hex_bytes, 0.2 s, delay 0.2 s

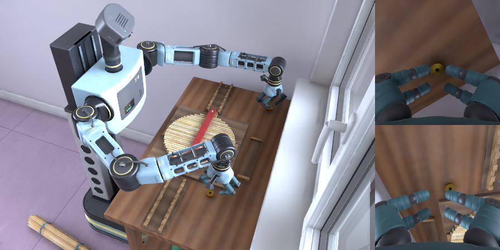R 117 989 682, 1 100 -1, -86 2 52, 24, tips 19 -20 109, 19 20 109, -19 20 109, -19 -20 109. L 399 1038 1191, 4 100 -1, 90 -3 44, 23, tips 19 20 109, 19 -19 109, -19 -20 109, -19 20 109. Base. Camera 1048, 0 70 71, 100 -1 0

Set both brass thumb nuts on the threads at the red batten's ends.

80580D8B9800800800C9C800800800800800800800800800800800800800800800800800800CB3800800800800800800800800800800800800800800800
